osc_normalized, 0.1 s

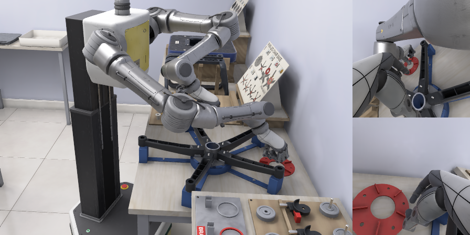R 754 -52 842, 4 17 -99, 97 -24 0, 6, tips 17 35 122, 18 66 124, 7 47 80, -11 43 71. L 490 -160 1003, -3 9 -100, -96 -29 0, 73, tips 9 10 133, 17 -111 135, 6 -47 80, -11 -44 72. Base. Camera 778 -1290 1620, -30 84 -46, 93 36 4

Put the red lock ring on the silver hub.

[0.002, 0.000, -0.009, 0.000, 0.000, 0.000, 0.89, 0.000, 0.000, 0.000, 0.000, 0.000, 0.000, 0.000, 0.000, 0.000, 0.000, 0.000, 0.000, 0.000, 0.000, 0.000, 0.000, 0.000, 0.000, -0.40, 0.000, 0.000, 0.000, 0.000, 0.000, 0.000, 0.000, 0.000, 0.000, 0.000, 0.000, 0.000, 0.000, 0.000, 0.000]
